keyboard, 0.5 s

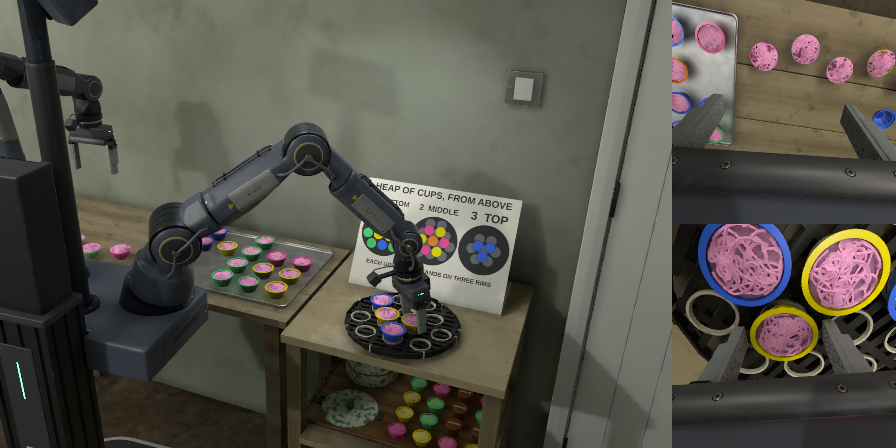R 204 849 1354, 16 99 6, -36 0 93, 70. L -661 613 1746, 0 100 0, -95 0 30, 110. Base. Camera 1644, 1 41 91, 100 -2 0

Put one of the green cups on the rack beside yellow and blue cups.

R> a22 r46 w20 q1 z3
